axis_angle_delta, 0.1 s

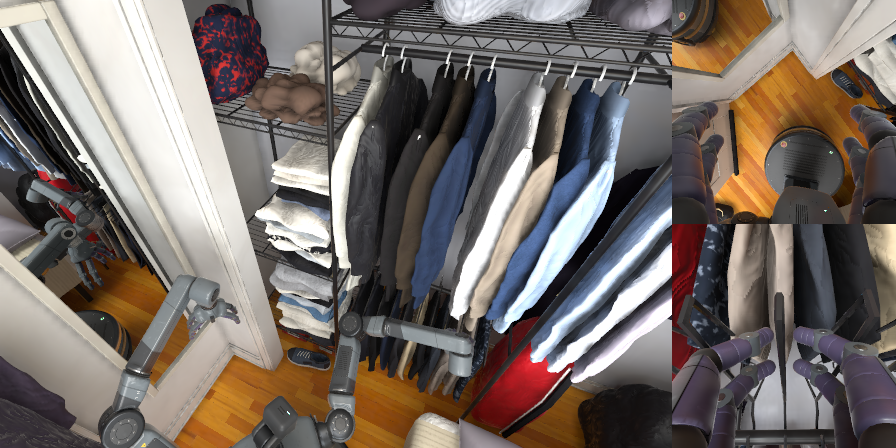R 199 -843 742, 54 -54 -65, 71 71 0, 22, tips 22 -20 176, 22 21 176, -22 20 176, -22 -21 176. L 535 122 927, 16 15 -98, 10 -99 -13, 151, tips 22 88 176, 22 -88 176, -22 -88 176, -22 88 176. Camera -255 -122 2080, 69 -25 -68, -35 -94 -2

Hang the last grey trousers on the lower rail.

right position: -1.3 1.3 0.3; gripper: 2.2; thumb: 0.0 -0.1 0.0; index: 0.0 0.0 0.0; middle: 0.0 0.0 0.0; ring: 0.0 -0.1 0.0
left position: 0.0 0.0 0.0
